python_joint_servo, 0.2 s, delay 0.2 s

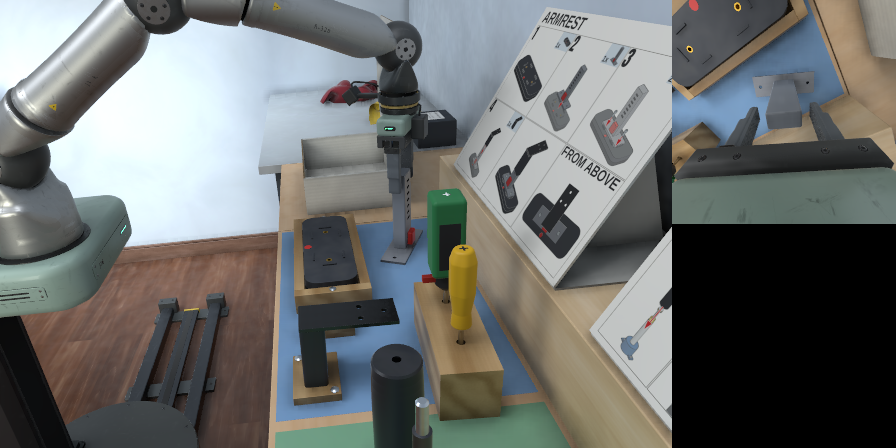R joints 13 49 23 67 -19 68 -144, 690 -12 137, 0 0 -100, 44 90 0, 66. Torso joints 429. Camera 534 -879 485, 4 90 -44, 99 -8 -7
arm.servo_j([0.234, 0.855, 0.403, 1.163, -0.326, 1.180, -2.515])
arm.gripper.move(0.066)
torso.move(0.429)

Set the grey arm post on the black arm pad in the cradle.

arm.servo_j([0.233, 0.872, 0.398, 1.181, -0.333, 1.145, -2.510])
